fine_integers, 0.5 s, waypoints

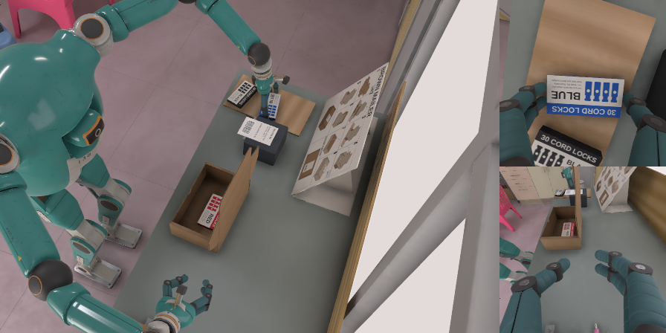R 608 -286 183, 2 83 -56, 100 -2 0, 36, tips 0 -28 146, 12 26 146, -12 26 146. L 558 454 25, 23 6 -97, 16 -99 -2, 111, tips 0 67 145, 12 -60 146, -12 -61 146. Base. Camera 813 -632 1358, -14 52 -84, 93 36 6
60831,-28611,18303,-16433,-16188,-8815,3633,0,-2751,14554,1151,2587,14647,-1152,2597,14644,55846,45409,2524,-30701,-2485,-3685,11053,0,6699,14541,1152,-6031,14627,-1151,-6096,14618,0,0,0

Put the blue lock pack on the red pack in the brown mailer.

60845,-28606,18292,-16432,-16187,-8812,3608,0,-2732,14551,1152,2560,14653,-1152,2607,14638,55865,45365,2441,-30737,-2494,-3700,9162,0,5558,14695,1152,-5234,14742,-1151,-5153,14722,-1,-10,-3
